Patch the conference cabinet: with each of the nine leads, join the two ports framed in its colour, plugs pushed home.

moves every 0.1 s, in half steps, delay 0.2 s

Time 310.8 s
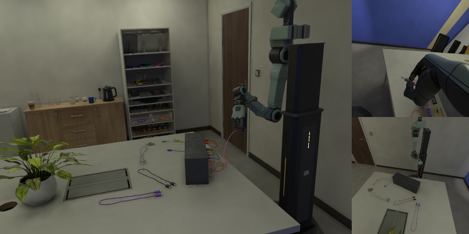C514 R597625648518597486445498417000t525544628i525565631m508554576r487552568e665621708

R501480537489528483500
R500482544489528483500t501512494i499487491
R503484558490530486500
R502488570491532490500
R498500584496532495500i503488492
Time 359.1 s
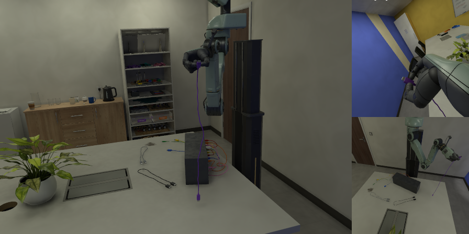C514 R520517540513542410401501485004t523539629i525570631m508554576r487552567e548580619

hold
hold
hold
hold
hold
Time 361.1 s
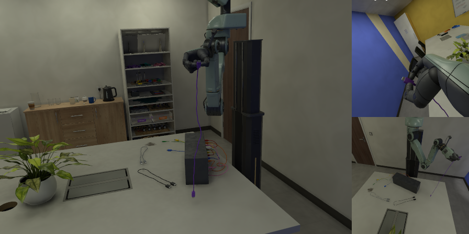C514 R520517540513542410401501485004t523539629i525570631m508554576r487552567e548580619

hold
hold
hold
hold
hold
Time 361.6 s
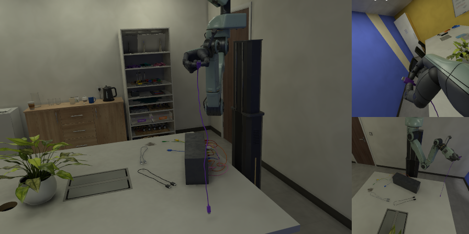C514 R520517540513542410401501485004t523539629i525570631m508554576r487552567e548580619

hold
hold
hold
hold
hold
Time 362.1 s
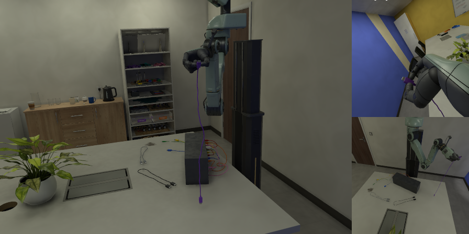C514 R520517540513542410401501485004t523539629i525570631m508554576r487552567e548580619

hold
hold
hold
hold
hold
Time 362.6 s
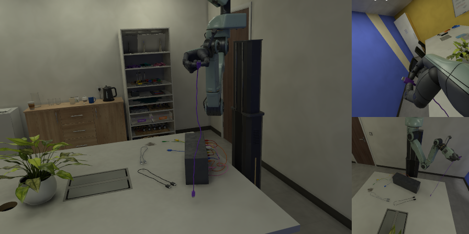C514 R520517540513542410401501485004t523539629i525570631m508554576r487552567e548580619

hold
hold
B497500500
B489500500
B479500500
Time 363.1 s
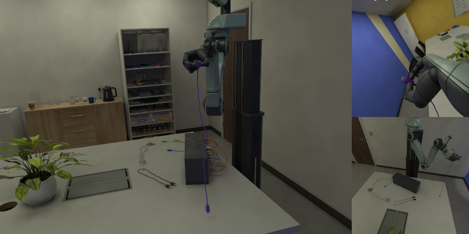C514 R520517540514542410401501485004t523539629i525570631m508554576r487552567e549580619

B469500500
B461500500
B454500500
B448500500
B444500499
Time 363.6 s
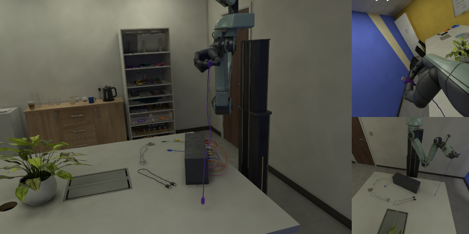C514 R541517545514542410401501485004t523539629i525570631m508554576r487552567e566580623

B442500499
B442500500
B443500500
B446500500
B450500500
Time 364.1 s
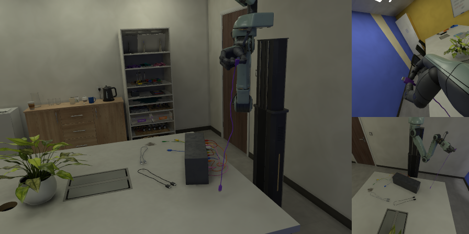C514 R570517551513542410401500485004t523539629i525570631m508554576r487552567e597580630

B457500500
B465500500
B474500500
B483500500
B493500500
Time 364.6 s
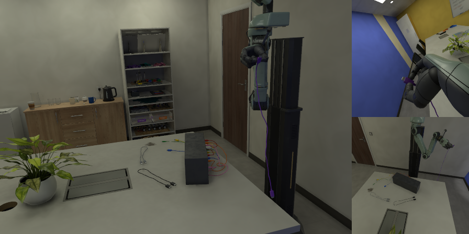C514 R593517557513542410401500486004t523539629i525570631m508554576r487552567e619580635

hold
hold
hold
hold
hold
